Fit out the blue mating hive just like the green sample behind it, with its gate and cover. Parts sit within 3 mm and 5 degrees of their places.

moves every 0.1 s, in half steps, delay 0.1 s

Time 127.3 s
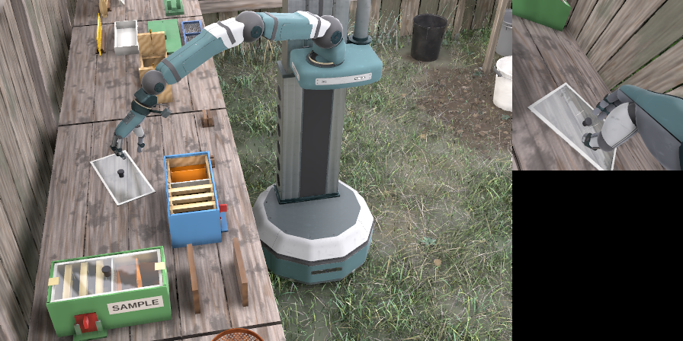C538 R396782635500600500416500445040t515520624i521574625m504574625e490707701

B534499472
R500502497 B533499472
B521500482
R500498503
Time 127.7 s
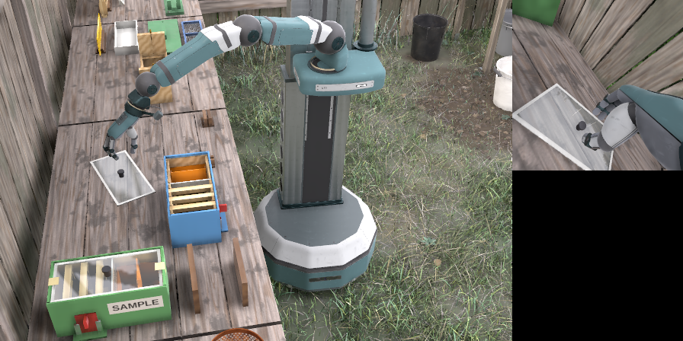C538 R389782634500600500413500451040t515520624i521574625m504574625e487707694

hold
hold
hold
hold
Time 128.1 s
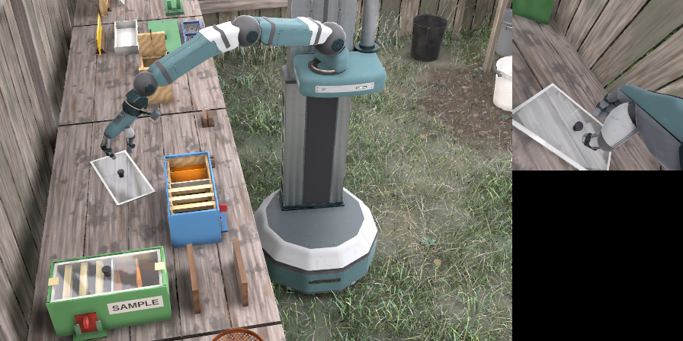C538 R388782634500600500412500452040t515520624i521574625m504574625e487707693

hold
hold
hold
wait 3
R494526495
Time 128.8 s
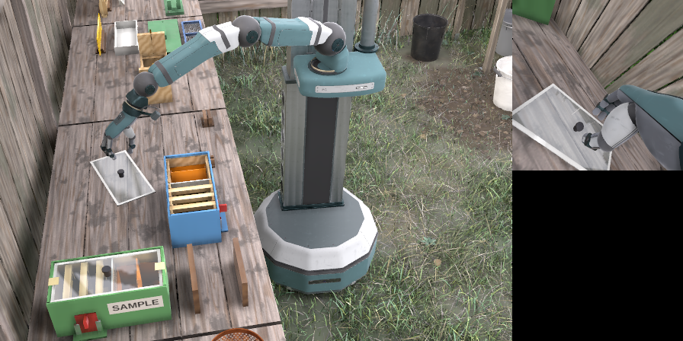C538 R389782634500600500412500452040t515520624i521574625m504574625e487707693

R489552491
R487568487
R487570487t500503500i500496500m500496500
R492558491t500504500i500498500m500498500
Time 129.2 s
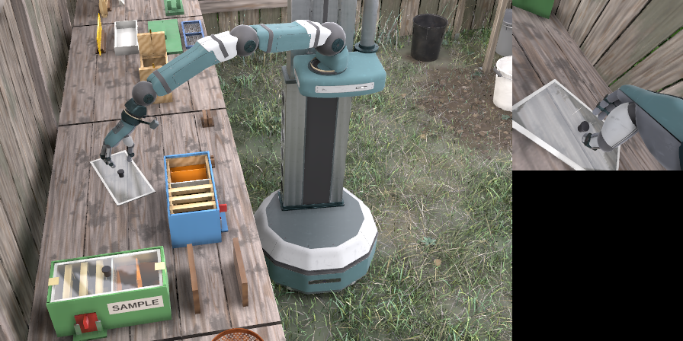C538 R387791632500600500412500452040t515520624i521574625m504574626e485717691

R497542498t500503500i500497500m500497500
R500520500t500504499i500497499m500498499
R500506500t500499500i501500500m500499500
Rt500504500i500498500m500498500
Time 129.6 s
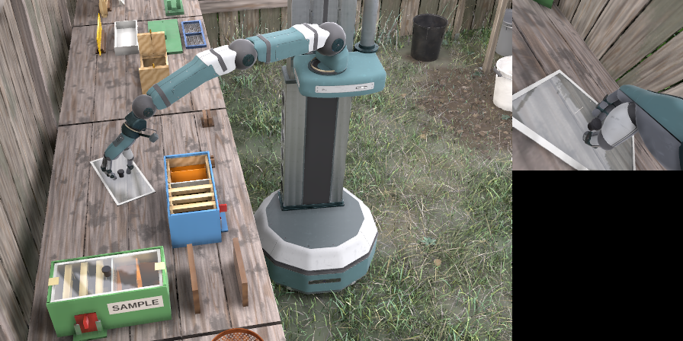C538 R386801631500600500412500452032t515524624i521571625m504571625e484726690

Rt500508499i500495499m500497499
Rt500507499i500495499m500497499
Rt500502500i500498500m500498500
hold
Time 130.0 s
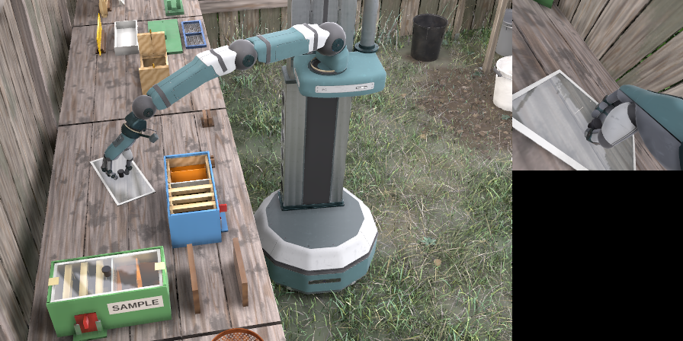C538 R386801631500600500412500452022t516530623i521566624m504568624e484726690

Rt500500501i500500501m500499500
Rt500501500i500499500m500498500
Rt500502501i500497501m500496501
Rt500503501i500496501
Ri500496500m500495500
Rt499500500i500493500m500494500
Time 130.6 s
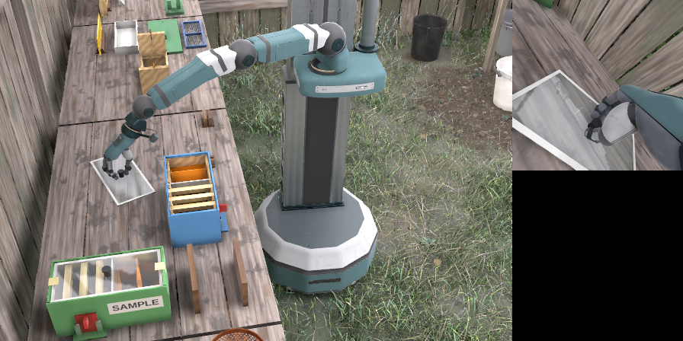C538 R386801631500600500412500452019t515531625i521564626m504564626e484726690

Rt500499500i500494500m500494500
Ri500494500m500494500
Ri500493499m500494499
Rt500504499i500497499m500499499
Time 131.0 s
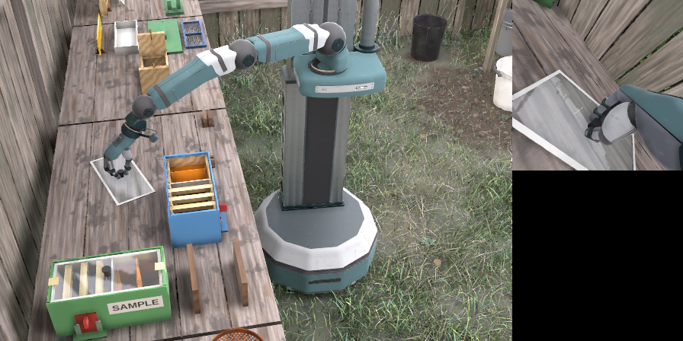C538 R385801631500600500412500452012t515530625i521558626m504557626e484726690

Rt500509498i500497499m500500499
hold
Ri500496498m500498499
Rt500506499i499496499
hold
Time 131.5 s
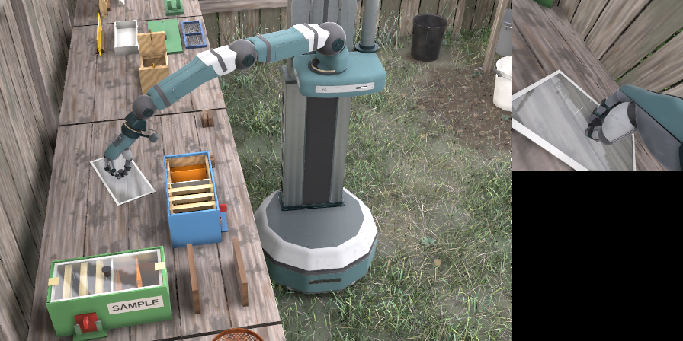C538 R386801631500600500412500452010t515532625i522556626m504557625e484726690

hold
R500480500
R502458504
R509440527500502500500
R520436553500506500500
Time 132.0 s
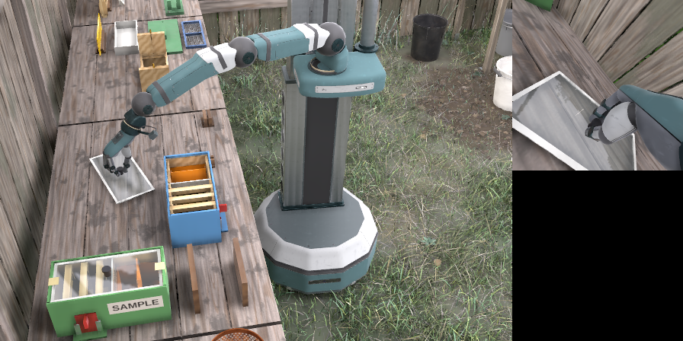C538 R386797631500600500412500452010t515532625i521557626m504557625e484723691

R531444584500508500500t501506498
R541458607501512498500i500495498
R544464617501514498500t501507498
R545464618501514498500
